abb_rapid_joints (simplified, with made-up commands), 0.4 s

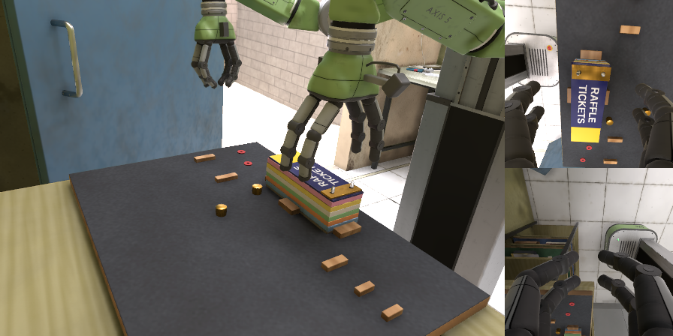R joints 32 -18 74 57 115 162 -104, 421 -380 1016, 0 14 -99, -100 -5 0, 23, tips 18 -20 147, 18 20 147, -18 20 147, -18 -20 147. L joints -15 -22 85 47 125 142 -38, 470 96 1017, 0 0 -100, 100 4 0, 120, tips 18 66 147, 18 -69 147, -18 -69 147, -18 70 147. Torso joints 815. Base. Camera 838 465 1235, -48 -76 -43, -86 51 6
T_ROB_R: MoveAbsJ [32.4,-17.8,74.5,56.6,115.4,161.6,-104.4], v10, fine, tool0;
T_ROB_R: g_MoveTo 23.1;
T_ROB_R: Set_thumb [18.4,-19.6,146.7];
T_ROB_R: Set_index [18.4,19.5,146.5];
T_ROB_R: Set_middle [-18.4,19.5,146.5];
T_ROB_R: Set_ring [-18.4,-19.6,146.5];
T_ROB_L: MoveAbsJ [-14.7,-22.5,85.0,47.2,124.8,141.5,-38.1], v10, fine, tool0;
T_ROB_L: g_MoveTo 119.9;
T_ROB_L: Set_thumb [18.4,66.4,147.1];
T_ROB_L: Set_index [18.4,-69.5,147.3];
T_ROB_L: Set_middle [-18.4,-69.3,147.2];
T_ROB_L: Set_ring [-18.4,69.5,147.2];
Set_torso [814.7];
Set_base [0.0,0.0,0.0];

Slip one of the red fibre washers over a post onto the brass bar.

T_ROB_R: g_MoveTo 23.0;
T_ROB_R: Set_thumb [18.4,-19.8,146.8];
T_ROB_R: Set_index [18.4,19.8,147.0];
T_ROB_R: Set_middle [-18.4,19.8,147.0];
T_ROB_R: Set_ring [-18.4,-19.8,147.0];
T_ROB_L: MoveAbsJ [-23.8,-8.3,70.7,49.7,121.1,146.3,1.1], v200, fine, tool0;
T_ROB_L: g_MoveTo 92.8;
T_ROB_L: Set_thumb [18.4,55.3,146.8];
T_ROB_L: Set_index [18.4,-51.5,147.1];
T_ROB_L: Set_middle [-18.4,-50.5,147.0];
T_ROB_L: Set_ring [-18.4,51.2,147.1];
Set_base [0.1,0.0,0.0];
